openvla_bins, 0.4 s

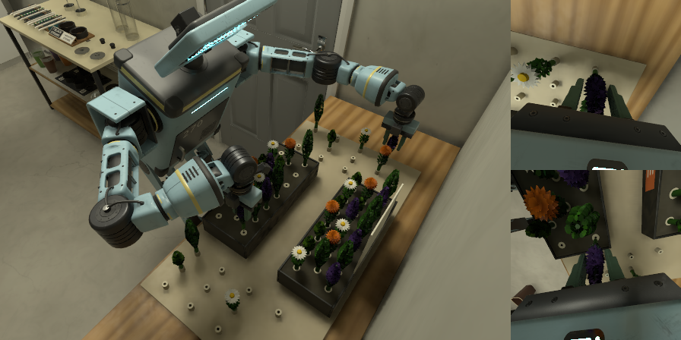R -39 122 989, 0 66 75, 80 45 -40, 32. L 511 -97 1281, 1 66 75, 79 45 -41, 44. Base. Camera 1014, -1 -67 -75

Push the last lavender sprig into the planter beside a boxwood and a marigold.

128 136 136 128 128 128 69 128 128 128 128 128 128 71 128 128 128
